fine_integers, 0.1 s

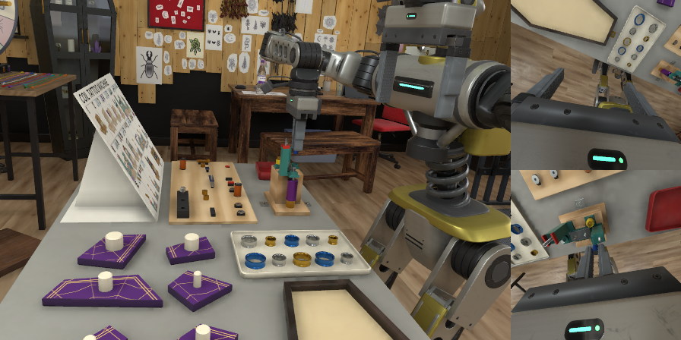R 279 -166 147, -1 0 -100, -20 -98 0, 11. L 328 251 319, 0 0 -100, 0 -100 0, 110. Base. Camera 728 706 383, -35 -89 -30, -94 35 7
27889,-16614,14738,-31240,3151,85,1055,32835,25138,31911,-31412,-8,-7,11000,0,0,0

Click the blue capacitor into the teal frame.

27888,-16614,13238,-31267,2878,86,0,32831,25156,31919,-31412,-8,-13,11000,-11,3,-1
